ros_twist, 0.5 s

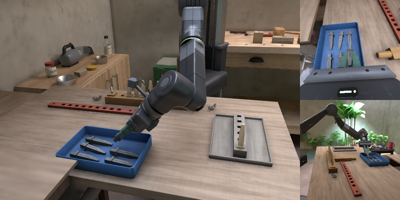R 721 184 60, 28 -65 -71, -92 -40 0, 13. Base. Camera 1161 692 469, -68 -61 -41, -65 76 -4

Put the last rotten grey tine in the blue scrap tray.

twist: {linear: {x: -0.001, y: 0.000, z: -0.030}, angular: {x: 0.00, y: 0.00, z: 0.00}}
gripper: {position: 0.026}
cmd_vel: {linear: {x: 0.000, y: 0.000}, angular: {z: 0.000}}
